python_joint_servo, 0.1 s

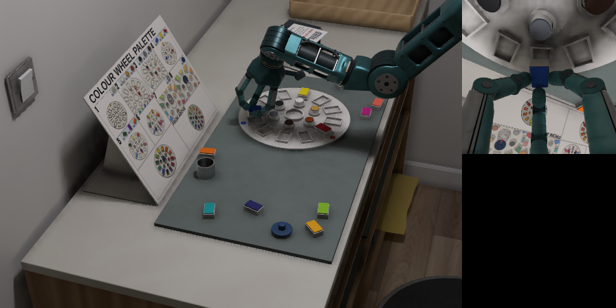R joints -6 32 77 -38 -93 -85, 631 -3 65, 35 8 -93, -4 100 7, 18, tips 0 -19 152, 19 11 152, -9 5 148. Torso joints 715. Base. Camera 104 1583 1121, 28 -76 -58, -94 -33 -3
arm.servo_j([-0.106, 0.567, 1.349, -0.655, -1.615, -1.491])
arm.gripper.move(0.018)
arm.move_thumb(0.000, -0.019, 0.152)
arm.move_index(0.019, 0.011, 0.152)
arm.move_middle(-0.009, 0.005, 0.148)
torso.move(0.715)
base.move(0.000, 0.000, 0.000)

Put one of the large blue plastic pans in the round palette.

arm.servo_j([-0.107, 0.562, 1.344, -0.663, -1.610, -1.467])
arm.gripper.move(0.003)
arm.move_thumb(0.000, -0.012, 0.149)
arm.move_index(0.008, 0.004, 0.147)
arm.move_middle(-0.008, 0.005, 0.148)
